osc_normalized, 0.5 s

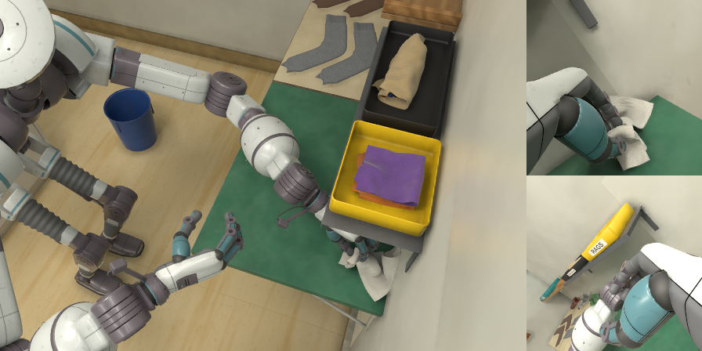R 708 -154 1101, -16 97 -17, 99 16 1, 49, tips 21 23 153, 30 93 155, 5 93 154. L 1027 -5 852, 43 -8 -90, -88 17 -44, 15, tips 22 -38 154, 30 -74 155, 6 -72 155. Base. Camera 962 -535 1918, -19 53 -83, 95 32 -1

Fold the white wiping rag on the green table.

[0.000, 0.000, 0.000, 0.000, 0.000, 0.000, 0.18, 0.000, 0.000, 0.000, 0.000, 0.000, 0.000, 0.000, 0.000, 0.000, -0.010, 0.004, -0.013, 0.000, 0.000, 0.000, 1.00, 0.004, -0.049, -0.003, 0.001, 0.059, -0.002, 0.000, 0.058, -0.003, 0.000, 0.000, 0.000]
